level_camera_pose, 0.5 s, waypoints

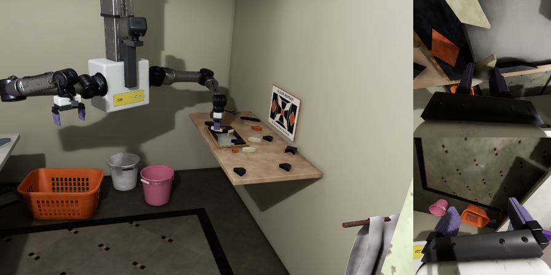R -544 505 1322, 0 100 0, -69 0 -73, 94. L 112 752 1982, 1 100 0, -12 0 -99, 33. Base. Camera 1636, 2 39 92, 100 -6 0
R364626580500600500431500427094 L528688746501600500488500401033 B500500500

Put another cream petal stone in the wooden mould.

R364626581500600500431500427094 L528688745501600500487500401025
